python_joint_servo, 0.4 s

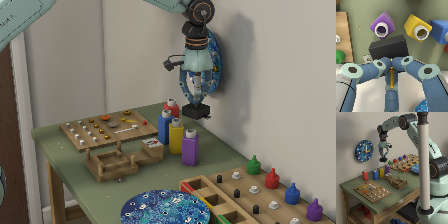R joints 10 39 70 1 63 -75, 595 -103 184, 1 -1 -100, 42 91 0, 1, tips 0 -8 146, 7 4 146, -8 4 146. Torso joints 278. Base. Camera -145 -1325 779, 43 81 -41, 88 -47 1
arm.servo_j([0.168, 0.680, 1.216, 0.021, 1.100, -1.308])
arm.gripper.move(0.001)
arm.move_thumb(0.000, -0.008, 0.146)
arm.move_index(0.007, 0.004, 0.146)
arm.move_middle(-0.008, 0.004, 0.146)
torso.move(0.278)
base.move(0.000, 0.000, 0.000)

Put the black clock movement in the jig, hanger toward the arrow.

arm.servo_j([0.149, 0.450, 1.564, 0.016, 0.988, -1.844])
arm.gripper.move(0.018)
arm.move_thumb(0.000, 0.011, 0.133)
arm.move_index(-0.018, -0.011, 0.126)
arm.move_middle(0.017, -0.010, 0.126)
